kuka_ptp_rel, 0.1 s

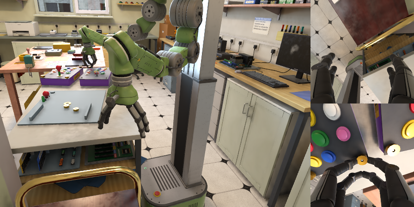R joints 49 42 9 53 126 128 117, 433 -662 71, -8 -12 -99, 83 -55 0, 18, tips 17 -16 146, 18 17 146, -18 4 141, -18 -4 141. L joints 38 -12 82 45 115 154 -142, 417 461 139, 0 0 -100, 79 -62 0, 126, tips 18 74 147, 18 -74 147, -18 -74 147, -18 74 147. Torso joints 747. Base. Camera 536 1050 494, -33 -85 -41, -94 34 3

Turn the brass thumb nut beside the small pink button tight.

R: PTP_REL {A1 -0.06, A2 0.10, A3 -0.03, A4 -0.04, A5 -0.26, A6 0.34, A7 1.06}
R: GRIP(2.9)
R: SET_index({index_x -1.0, index_y 0.0, index_z 0.0})
L: PTP_REL {A1 0.01, A2 0.05, A3 -0.05, A4 -0.02, A5 0.01, A6 -0.01, A7 0.01}
